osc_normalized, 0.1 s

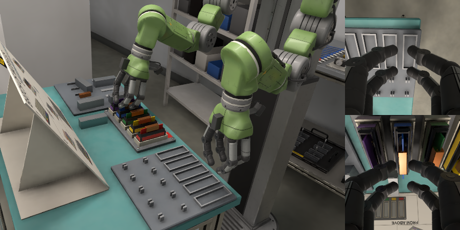R 513 -54 70, 32 1 -95, -1 100 1, 16, tips 18 -16 147, 18 16 147, -18 15 146, -18 -15 146. L 453 328 96, 0 0 -100, 2 100 0, 13, tips 19 14 146, 18 -15 146, -18 -15 146, -18 15 146. Base. Camera 890 718 542, -51 -70 -51, -84 54 10

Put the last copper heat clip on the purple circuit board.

[0.000, 0.000, 0.025, 0.000, 0.000, 0.000, 0.74, 0.000, 0.000, 0.000, 0.000, 0.000, 0.000, 0.000, 0.000, 0.000, 0.000, 0.000, 0.000, 0.000, 0.000, 0.000, 0.000, 0.000, 0.000, 0.80, 0.000, 0.000, 0.000, 0.000, 0.000, 0.000, 0.000, 0.000, 0.000, 0.000, 0.000, 0.000, 0.000, 0.000, 0.000]
